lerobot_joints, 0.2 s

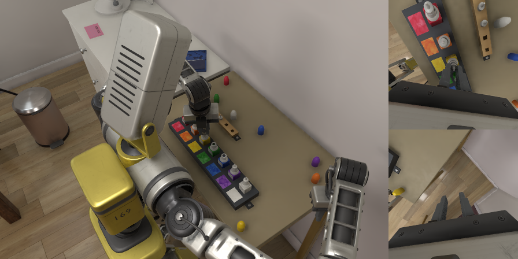R joints 115 77 -104 111 -81 97 -19, 378 -361 131, 0 0 -100, 81 -59 0, 29. L joints 93 36 -86 133 91 -96 -28, 305 105 90, 10 5 -99, 82 -57 5, 14. Torso joints 355. Base. Camera -85 -517 962, 32 56 -76, 83 -55 -6
{"right_j1.pos": 114.9, "right_j2.pos": 76.5, "right_j3.pos": -104.5, "right_j4.pos": 111.4, "right_j5.pos": -81.2, "right_j6.pos": 97.0, "right_j7.pos": -19.1, "right_grip.pos": 26, "left_j1.pos": 93.3, "left_j2.pos": 36.5, "left_j3.pos": -86.3, "left_j4.pos": 133.4, "left_j5.pos": 90.6, "left_j6.pos": -95.8, "left_j7.pos": -27.8, "left_grip.pos": 12, "t1.pos": 354.6, "forward.pos": 0.0, "left.pos": 0.0, "turn_left.pos": 0.0}

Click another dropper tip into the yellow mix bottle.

{"right_j1.pos": 114.9, "right_j2.pos": 76.4, "right_j3.pos": -104.5, "right_j4.pos": 111.2, "right_j5.pos": -81.1, "right_j6.pos": 97.0, "right_j7.pos": -19.1, "right_grip.pos": 27, "left_j1.pos": 91.7, "left_j2.pos": 36.5, "left_j3.pos": -87.8, "left_j4.pos": 133.3, "left_j5.pos": 88.3, "left_j6.pos": -94.9, "left_j7.pos": -27.9, "left_grip.pos": 0, "t1.pos": 354.3, "forward.pos": 0.0, "left.pos": 0.0, "turn_left.pos": 0.0}
